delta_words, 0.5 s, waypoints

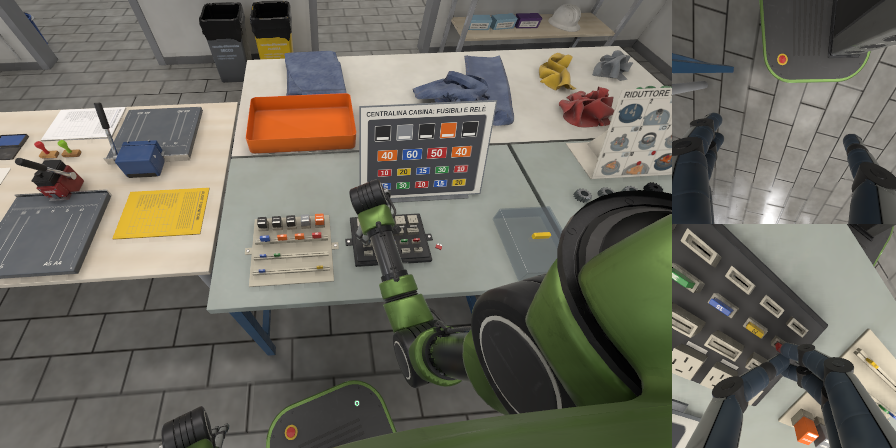R 92 797 482, -13 99 -9, -64 -16 -75, 0, tips 0 -3 144, 12 5 146, -12 2 145. L -272 935 -68, -3 100 3, 24 4 -97, 126, tips 0 75 145, 12 -74 147, -12 -74 147. Base. Head -21 56. Camera 1656, 0 83 56, 100 0 0

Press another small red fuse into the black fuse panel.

R down 12 near 2 tipaway 0t500524484i500478488m500483490 L right 0 B500500500 E500500
